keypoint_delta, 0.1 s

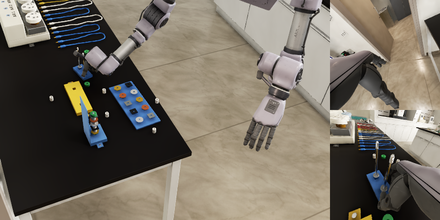R -310 1260 1516, -43 90 3, 22 7 97, 18, tips 15 23 109, 23 69 109, 5 44 74, -11 40 66, -27 37 59. L 349 969 897, 0 100 0, 55 0 84, 96, tips 15 12 123, 26 -105 124, 5 -106 125, -16 -106 122, -40 -102 103. Base. Camera 1285, 4 70 71, 100 -5 0

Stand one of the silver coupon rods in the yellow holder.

R500514500501500506498499493t500505500i499495500m500500500r500500500l500500500 L500500500500500500500500500 B500500500
